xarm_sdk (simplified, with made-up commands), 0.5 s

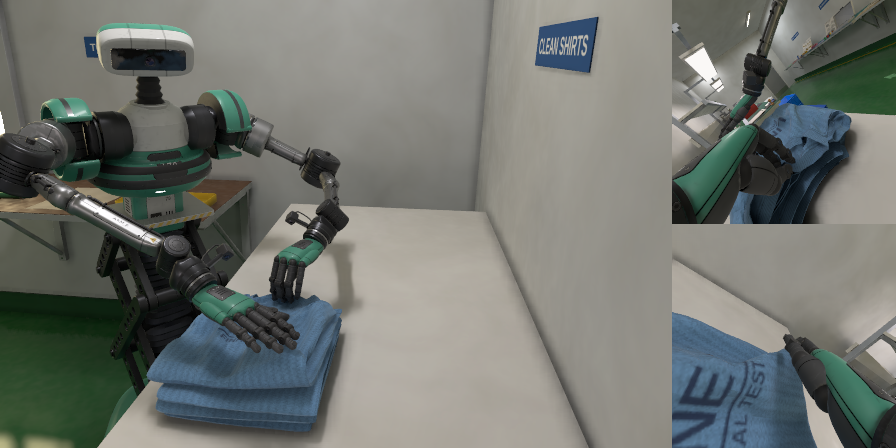R 695 -122 91, 33 10 -94, 90 27 35, 30, tips 56 104 74, 27 143 97, 4 154 102, -17 145 98, -40 123 85. L 527 55 78, 9 -37 -93, -24 90 -38, 0, tips 17 -47 122, 25 -56 126, 3 -53 124, -13 -49 122, -28 -51 109. Base. Camera 1367 -512 589, -72 62 -32, 65 76 0
right.set_servo_cartesian([695.3, -122.3, 91.2, 159.8, 0.1, 106.8])
right.set_gripper_position(264)
right.move_thumb(55.6, 103.8, 74.2)
right.move_index(27.0, 143.3, 96.6)
right.move_middle(4.1, 153.8, 101.9)
right.move_ring(-17.3, 145.2, 97.6)
right.move_little(-40.0, 122.6, 85.3)
left.set_servo_cartesian([526.9, 54.8, 78.4, -157.8, -0.2, -165.3])
left.set_gripper_position(0)
left.move_thumb(16.5, -47.0, 121.7)
left.move_index(25.1, -56.1, 126.0)
left.move_middle(3.2, -53.1, 124.2)
left.move_ring(-12.7, -48.9, 121.6)
left.move_little(-27.7, -50.6, 109.2)
base.move(0.0, 0.0, 0.0)

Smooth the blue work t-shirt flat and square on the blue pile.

right.set_servo_cartesian([695.3, -118.2, 78.1, 159.2, 0.0, 106.5])
right.set_gripper_position(262)
right.move_thumb(56.1, 103.5, 74.3)
right.move_index(26.8, 142.8, 97.5)
right.move_ring(-17.3, 145.3, 97.8)
right.move_little(-40.0, 122.5, 84.7)
left.set_servo_cartesian([527.0, 54.6, 78.4, -157.9, -0.1, -165.2])
left.move_thumb(19.2, -72.4, 107.5)
left.move_index(19.4, -36.0, 116.9)
left.move_middle(4.3, -45.1, 120.2)
left.move_ring(-12.7, -49.5, 121.4)
left.move_little(-27.6, -51.0, 109.2)
base.move(-0.1, 0.1, 0.0)
